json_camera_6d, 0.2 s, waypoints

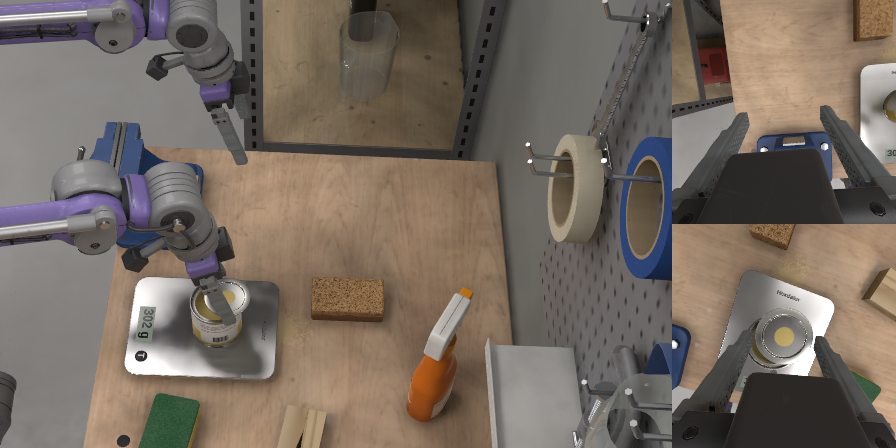R -158 98 1494, 17 54 83, 24 79 -56, 68. L -141 -135 1599, 21 58 79, -1 81 -59, 80. Camera 1396, 5 -59 -81
{"right": {"position": [-0.158, 0.098, 1.494], "rotation": [0.957, -0.290, -0.007, 0.236, 0.792, -0.563], "gripper": 0.068}, "left": {"position": [-0.141, -0.135, 1.599], "rotation": [0.978, -0.118, -0.174, -0.008, 0.807, -0.590], "gripper": 0.080}}

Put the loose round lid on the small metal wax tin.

{"right": {"position": [-0.162, 0.097, 1.496], "rotation": [0.958, -0.288, -0.005, 0.236, 0.793, -0.561], "gripper": 0.058}, "left": {"position": [-0.141, -0.136, 1.598], "rotation": [0.976, -0.116, -0.185, -0.016, 0.806, -0.591], "gripper": 0.080}}
